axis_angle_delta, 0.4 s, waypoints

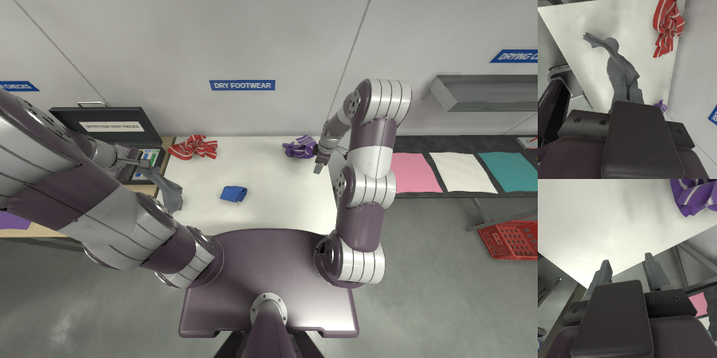R 470 -226 1013, 1 0 -100, 94 -35 1, 60. L 337 408 1187, 38 -1 -92, 88 -32 37, 8. Base. Head 0 60. Camera 9 1 1690, 50 0 -87, 0 -100 0

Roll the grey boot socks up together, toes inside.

right position: 0.0 0.0 0.0; rotation: 0.94 0.34 0.00 0.1
left position: 2.9 -1.7 -4.3; rotation: -0.58 0.75 0.31 1.5; gripper: 0.8
